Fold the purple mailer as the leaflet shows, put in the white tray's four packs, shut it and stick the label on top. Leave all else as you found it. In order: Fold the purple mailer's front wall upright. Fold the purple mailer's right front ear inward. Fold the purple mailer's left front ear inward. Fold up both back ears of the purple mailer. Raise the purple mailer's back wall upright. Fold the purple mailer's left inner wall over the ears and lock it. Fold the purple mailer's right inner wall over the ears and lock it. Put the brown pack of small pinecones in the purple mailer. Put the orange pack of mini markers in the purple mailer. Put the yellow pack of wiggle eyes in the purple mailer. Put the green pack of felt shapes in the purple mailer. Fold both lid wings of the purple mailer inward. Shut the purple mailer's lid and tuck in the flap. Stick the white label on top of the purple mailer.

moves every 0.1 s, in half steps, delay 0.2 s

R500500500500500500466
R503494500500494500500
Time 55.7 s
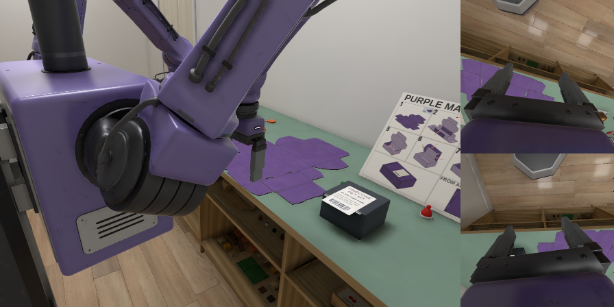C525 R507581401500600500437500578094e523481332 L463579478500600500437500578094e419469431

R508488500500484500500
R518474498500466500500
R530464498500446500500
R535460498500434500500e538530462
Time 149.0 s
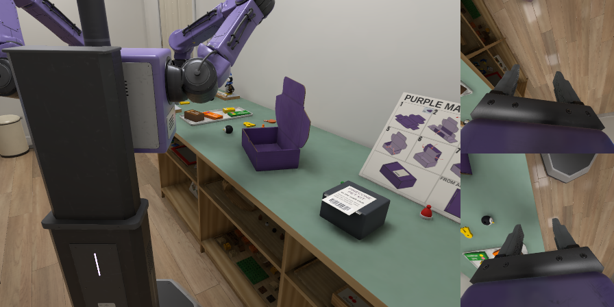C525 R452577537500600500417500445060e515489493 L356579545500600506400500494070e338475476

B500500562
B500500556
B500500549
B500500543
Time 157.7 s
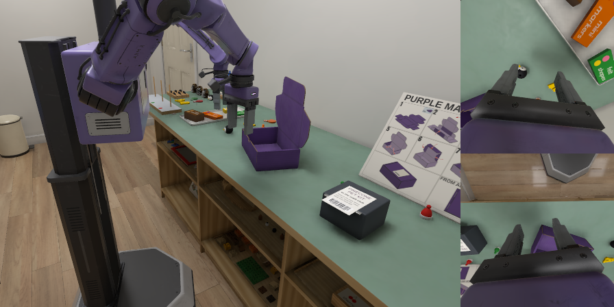C525 R509577458500600500435500576060e473490390 L488594585502600499547500588075e419488592

L406512582503524503500e512436418
L406512585504526501500e511458439
L406514585503526503500e506478464
L420514573501522501500e502490483
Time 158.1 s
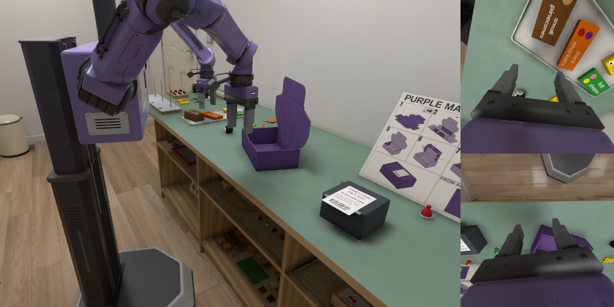C525 R509577458500600500435500576060e473489390 L471597599501600499560500580075e418479581

L441510554501518501500e501496493
L466504531e500498497
hold
hold
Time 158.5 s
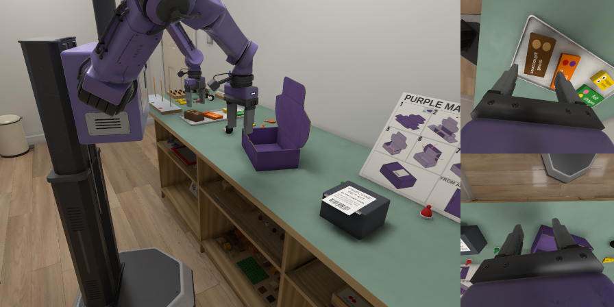C525 R509577459500600500435500576060e473489390 L458599611501600499570500571075e417478580

hold
L500502500
L500504500
L500530500500502500500e527512509
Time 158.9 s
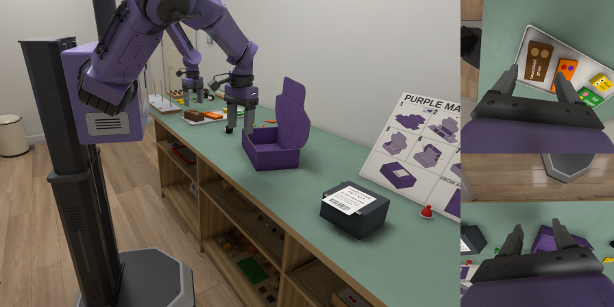C525 R509577458500600500435500576060e473489390 L457599612500600500571500571075e418477579

L500562500e550526523
L500574500500502500500
L500564500500502500500
L500542500
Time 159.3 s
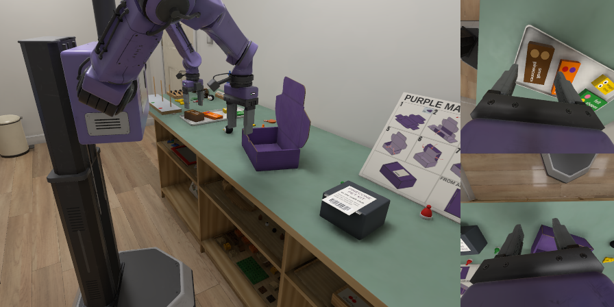C525 R509577458500600500435500576060e473489390 L457606612500600500571500570075e424481583

L499526499
L499514499
hold
hold
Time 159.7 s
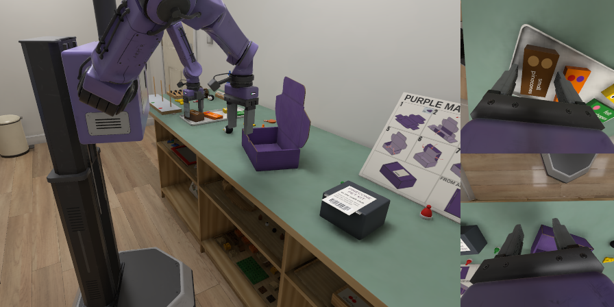C525 R509577458500600500435500576060e473489390 L457614612500600500572500569075e428485586

hold
L500500500500500500497
hold
hold
